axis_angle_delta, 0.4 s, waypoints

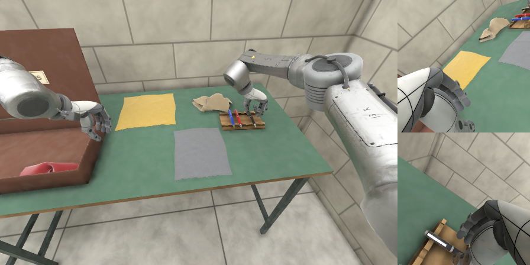R 758 -341 873, 0 -4 -100, -6 -100 4, 24, tips 15 30 134, 25 70 135, 6 70 136, -11 43 72. L 586 257 975, 0 0 -100, -95 32 0, 25, tips 15 -30 135, 25 -71 135, 7 -71 135, -11 -72 131. Base. Camera 135 -9 1373, 72 -9 -69, -12 -99 0

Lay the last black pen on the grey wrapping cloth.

right position: 0.1 0.0 -2.2; rotation: 0.14 -0.88 0.45 0.1; thumb: 0.0 0.0 0.0; index: 0.0 0.0 0.0; middle: 0.0 0.0 0.0; ring: 0.0 -0.1 -0.1
left position: 0.0 0.0 0.0; gripper: 2.5; thumb: 0.0 0.0 0.0; index: 0.0 0.0 0.0; middle: 0.0 0.0 0.0
base: 0.0 0.0 0.0
